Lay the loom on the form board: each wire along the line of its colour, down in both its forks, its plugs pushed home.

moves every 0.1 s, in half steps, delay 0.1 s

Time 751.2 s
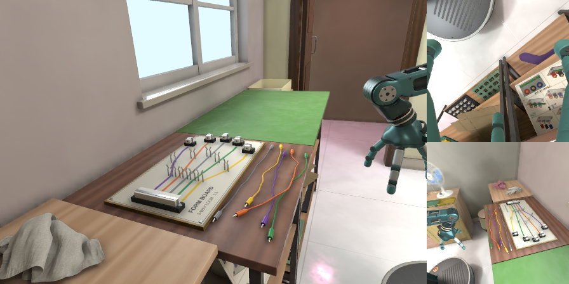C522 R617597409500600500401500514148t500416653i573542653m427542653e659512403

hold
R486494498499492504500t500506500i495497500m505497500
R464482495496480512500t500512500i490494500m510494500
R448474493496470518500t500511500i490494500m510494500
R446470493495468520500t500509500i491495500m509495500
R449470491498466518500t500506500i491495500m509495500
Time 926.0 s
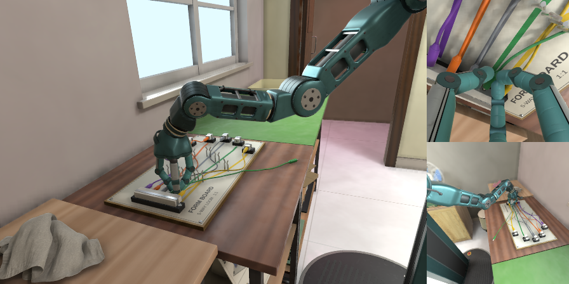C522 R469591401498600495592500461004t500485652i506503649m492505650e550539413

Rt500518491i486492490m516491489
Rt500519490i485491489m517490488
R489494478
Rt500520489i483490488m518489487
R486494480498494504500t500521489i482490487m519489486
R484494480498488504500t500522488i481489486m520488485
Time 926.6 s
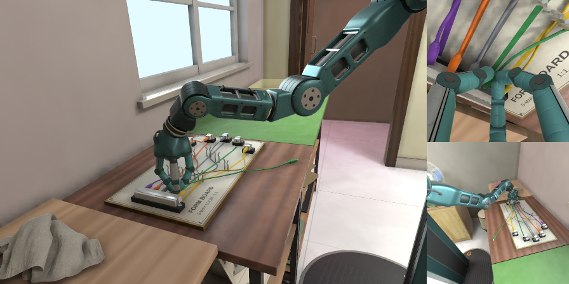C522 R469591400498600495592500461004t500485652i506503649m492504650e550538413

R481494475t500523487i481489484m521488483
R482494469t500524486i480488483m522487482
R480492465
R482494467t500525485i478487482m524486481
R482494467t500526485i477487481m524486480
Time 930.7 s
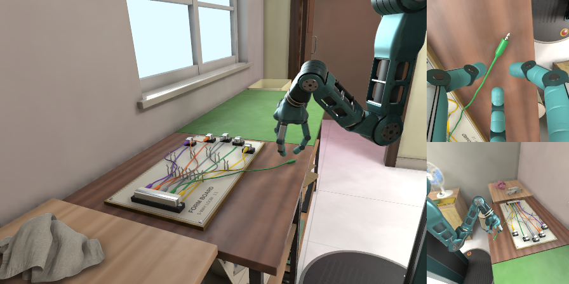C522 R553587442495600501531502405035t500474652i522513652m478513653e615569429

R511506506
hold
hold
R498518500498500498500t500503500i498499500m503498500
R496534499499500496500t500505500i496498500m505497500
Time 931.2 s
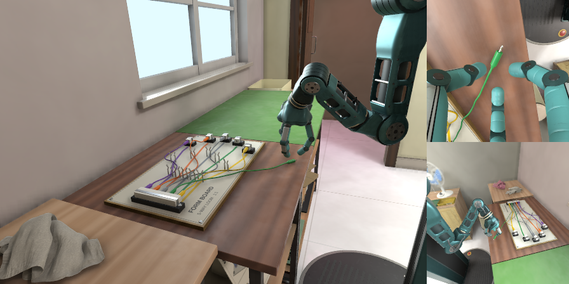C522 R555589442496600501530502405034t500475653i522513652m478513653e617569430

R498540502499500494500t500505500i496498500
R498534502501498494500t500505500i496497500m505497500
R498526500t500505500i496497500m505497500
R500516500t500505500i496497500m505497500
R500510500t500505500i495497500m505497500
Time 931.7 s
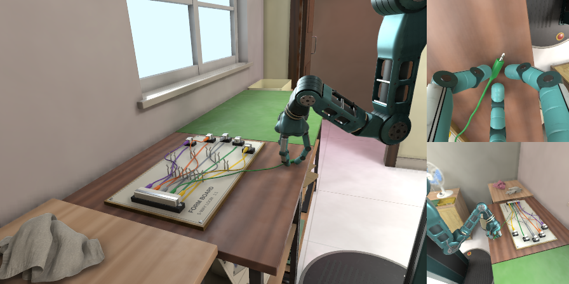C522 R554597443500600500531500405018t500483652i516509653m486508653e619569430

R502508500t500499500i495497500m505497500
R502508500i495497500m505497500
Ri495497500m505497500
Ri495497500m505497500
Ri495497500m505497500
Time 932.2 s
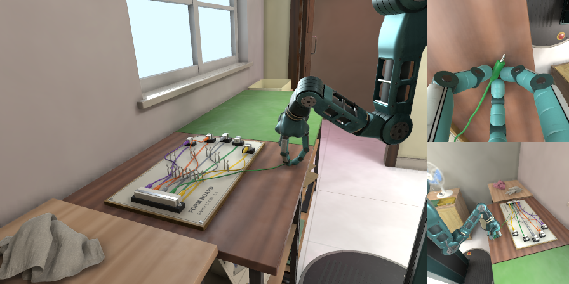C522 R554597442500600500531500405010t500482653i510506653m491505653e619569430

Rt500507497i493496495m507496495
Rt500519491i480488485m521488484
Rt500529483i468482471m532482470
Rt500530481i467481469m533481468
Rt500526485i471484475m529483474
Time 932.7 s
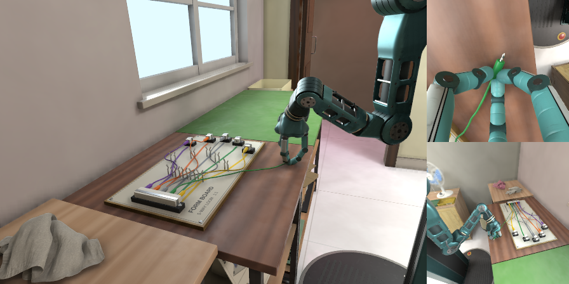C522 R554597443499600501531501405002t500485651i506503651m495503651e619569430

Rt500521488i476486481m525486480
R502502498t500517491i480489485m521488484
R498480498506496499500t500513494i485491490m516491489
R494454497514492500500t500509496i490494494m511494493
R484422502522488503500t500505498i495497497m506497497
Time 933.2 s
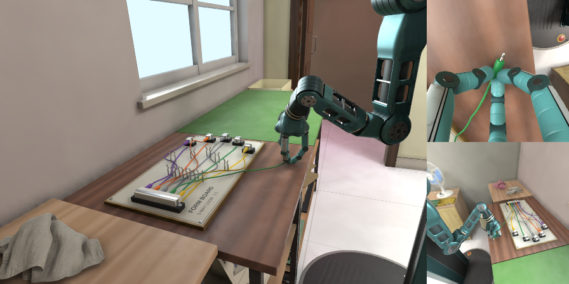C522 R554593443500600505533505406003t500484652i507504651m495503651e617569430

R475406507526486501500t500505498i495497497m505497497
R468398512528484502500
R464398513530484502500
R464398513530486502500
R462400513528486504500
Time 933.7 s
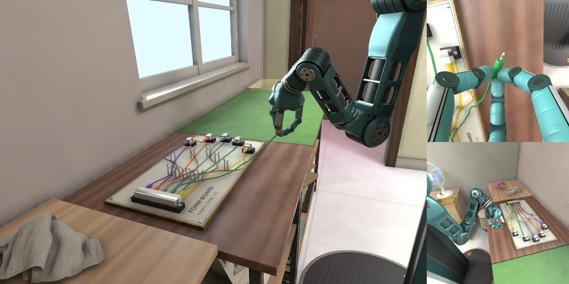C522 R546568446495595530545528415004t500484652i507504651m494504652e598567425

R459400509527488508500
R455402506525490511500
R447408505520490515500
R438418512516488516500
R425440531508488513500
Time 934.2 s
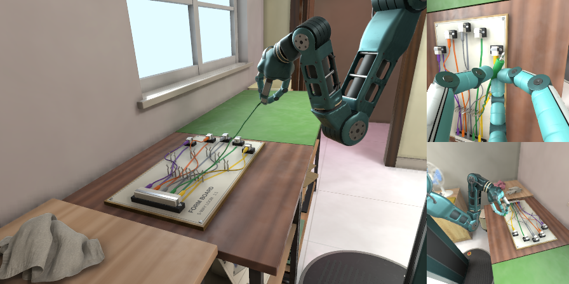C522 R535545448484588546549547426004t500484652i507504651m494504652e583562419

R419462552503486508500
R415478566498486504500
R414490572496484499500
R420502574494484499500
R430518576492484497500
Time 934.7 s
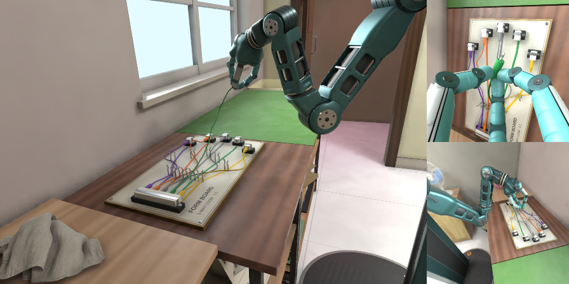C522 R513537463476587544555549433004t500484652i507504651m494504652e568556425

R458546573493486495500
R489572567495488493500
R515590558495488493500
R524594549495490491500
R527594538495492491500
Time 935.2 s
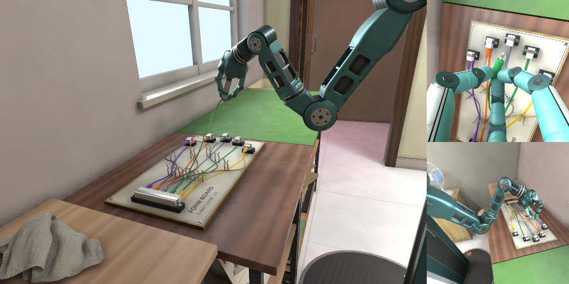C522 R508552480476590536566542437004t500484652i507504651m494504652e572558438

R529590524495494491500
R545564498497496494500
R557536477
R547534482498496498500
R526554499498494498500
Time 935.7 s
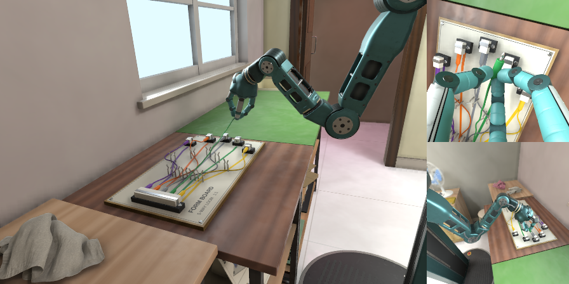C522 R519570480480592532571536439004t500484652i507504651m494504652e591566436

R511576509496490498500
R503586504496488499500
R488560482498488504500
R473524460499490510500
R465504447496490516500
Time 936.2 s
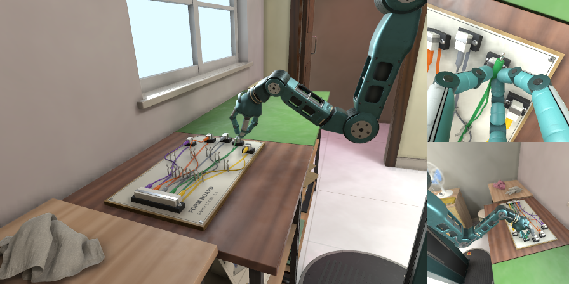C522 R519585479477593528575536445004t500484652i507504651m494504652e601568434

R468506449494490517500
R479518463491490521500
R488528482491492525500
R497522496494496517500
R500508498497498508500
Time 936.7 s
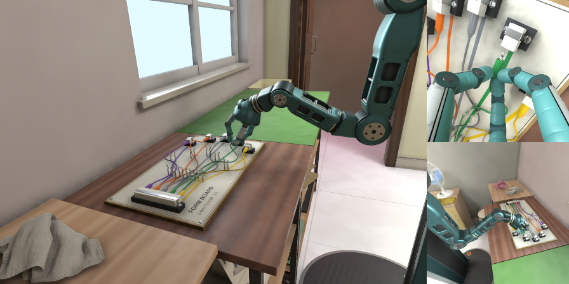C522 R513589470459589521572546448004t500484652i507504651m494504652e607569431

hold
hold
R501504504498502502500
R503508506
R505508509498502502500
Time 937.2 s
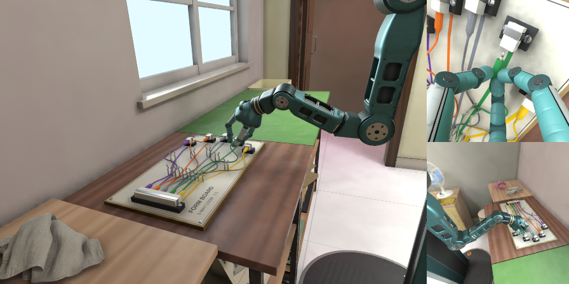C522 R513590470457588519571546447004t500484652i507504651m494504652e610569431

R505504511
R506500513
R506498513
hold
R505500509
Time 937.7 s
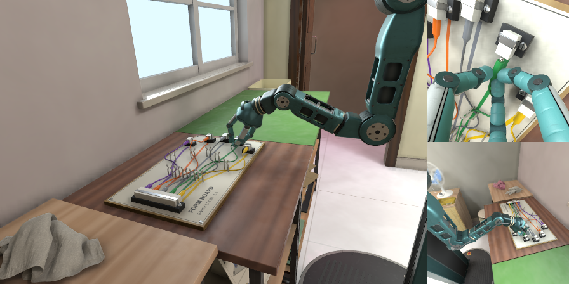C522 R514590472456588519571546447005t500484652i507504651m493504652e610569431

hold
hold
R508500513504502497500
R512500518509502495500
R512500518509500495500
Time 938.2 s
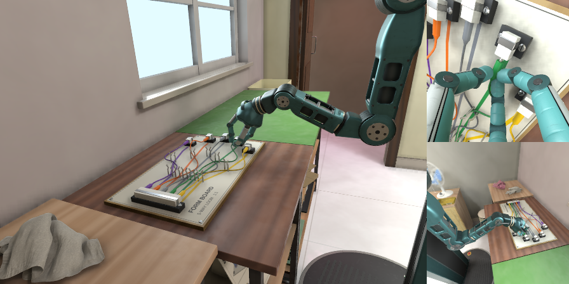C522 R514590473457588520571547448005t500484652i506504651m493504652e610569430

hold
Rt500507497i494497497m509495495
Ri493496496m510494495
Rt500508496i492496495m511493493
R508502517t500509496i491495494m513493493
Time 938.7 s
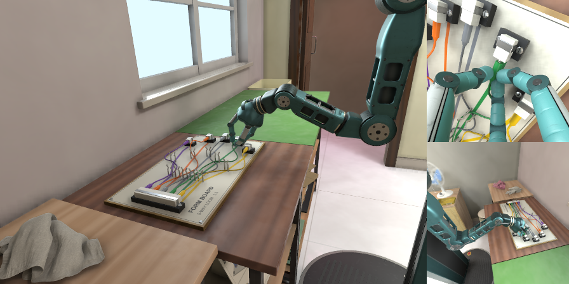C522 R515590473458588521572547449005t500484652i506503651m492505652e610569430

R509504523504502499500t500510496i490494494m514492492
Rt500510495i489494493m515492491
R507502521504504497500t500511495i489493492m516491490
Rt500512494i488493491m517490489
Rt500513494i487492491
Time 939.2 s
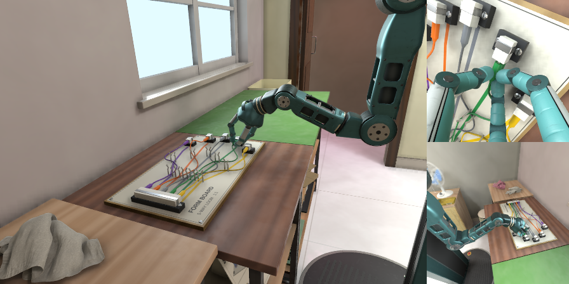C522 R515591473458588521572547449004t500484652i505503651m492505652e610569430

Rt500514493i486492489m519489487
R511500524i485491489
R513500528t500515492i484491488m520488486
R514500530t500516492i483490487m521488485
R513500528504502499500t500517491i482490486m522487484
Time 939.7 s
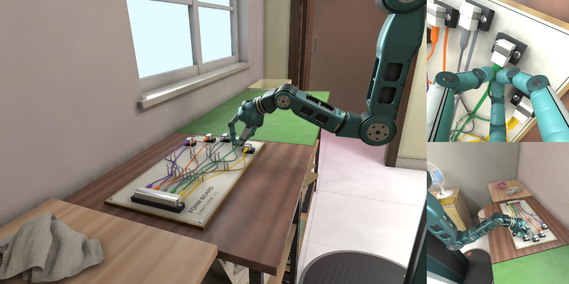C522 R515591474458588521572546449003t500485652i505503651m492504652e611569430

Rt500518491i481489485m523487483
Rt500518490i481489484m524486482
Rt500519489i480488483m525486481
Rt500520489i479488482m526485480
R511498524506504497500t500516492i483490487m520488486
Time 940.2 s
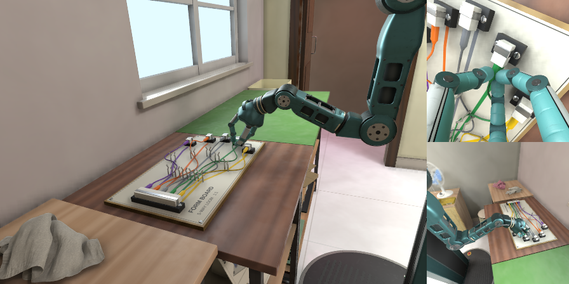C522 R515591475458588521572547449003t500485652i505503651m493504652e611569430

R505500511t500505498i494497496m507496496
R498500500t500499500i501500500m499500500
R497498496t500499500i501501500m499501500
R497494496t500498500i502501500m499501500
R497484494t500498500i502501500m499501500
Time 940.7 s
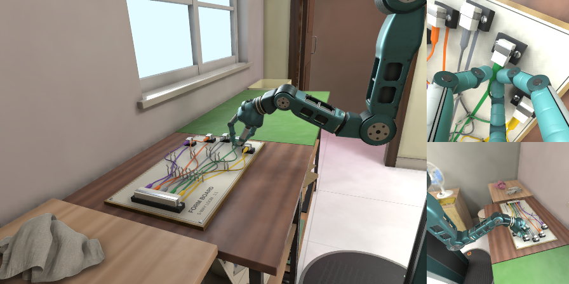C522 R515590474459588524572547449007t500483652i506504651m491505653e610569430

R495476491500500500500t500494500i507504500m494503499
R497482494t500489500i515509500m487507500
Rm488507500
Rt500496500
R500500500t500501500i504502501
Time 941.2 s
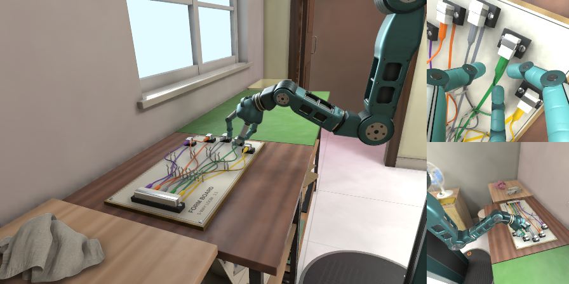C522 R515587473459588524572547449034t500472652i521512652m480512652e609569431

R500496500t500498500i504502501m495503500
R506474501t500496500i504502500m495503500
R510450497
R515424494i502501500
R517410490
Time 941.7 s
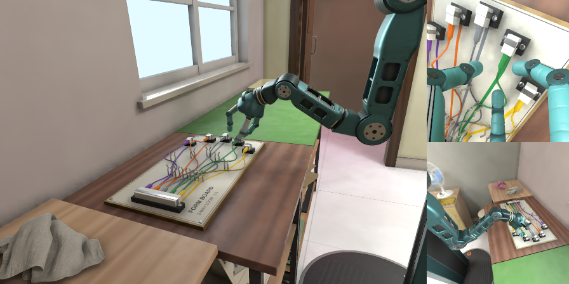C522 R516580472459588524572547449045t500469652i526515652m473515652e608569431

R517418492
R513438494
R506466497
hold
hold
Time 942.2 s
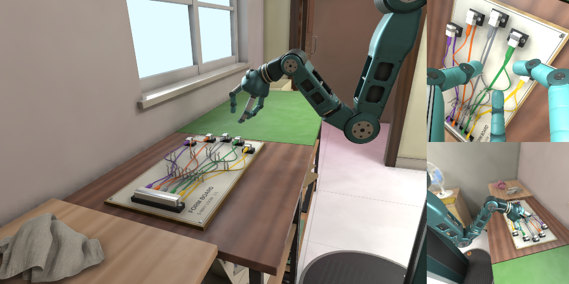C522 R519565471459588524572547449046t500469652i527515652m473516652e601568433

hold
R500500500
hold
hold
hold
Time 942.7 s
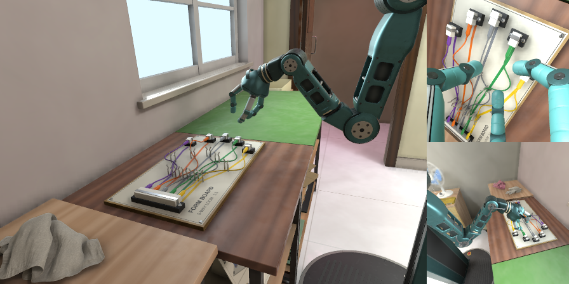C522 R519565471459588524572547449046t500469652i527515652m473516652e600568433

hold
hold
hold
hold
hold
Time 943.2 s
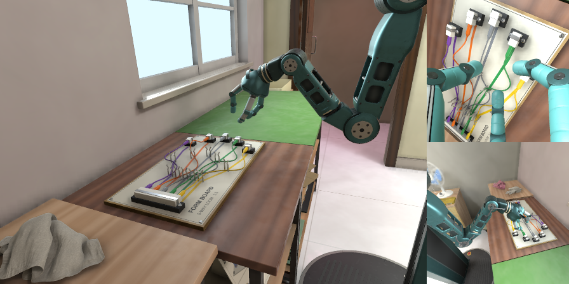C522 R519565471459588524572547449046t500469652i527515652m473516652e600568433

done
